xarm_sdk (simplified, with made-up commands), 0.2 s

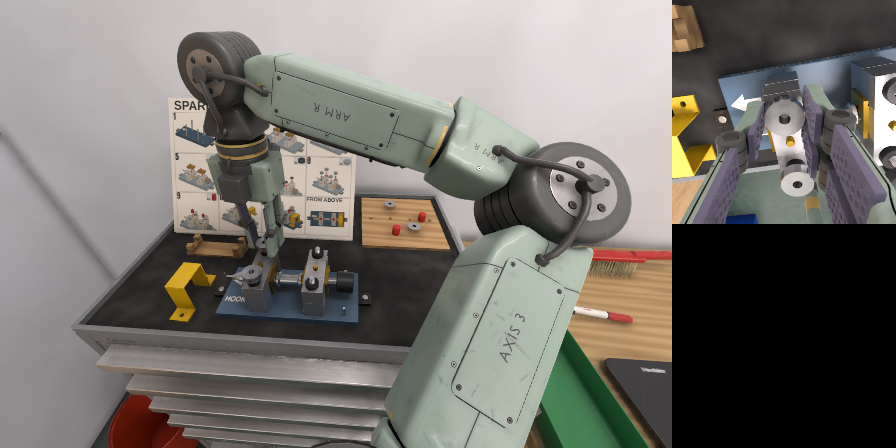R 561 149 1066, 0 0 -100, -18 -98 0, 28. Base. Camera 243 6 1348, 79 5 -61, 7 -100 0
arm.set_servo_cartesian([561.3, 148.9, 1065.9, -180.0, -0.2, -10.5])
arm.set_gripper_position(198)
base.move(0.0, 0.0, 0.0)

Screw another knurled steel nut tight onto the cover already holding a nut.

arm.set_servo_cartesian([561.2, 149.0, 1066.0, -180.0, -0.2, -38.5])
arm.set_gripper_position(129)
base.move(-0.1, 0.1, 0.0)
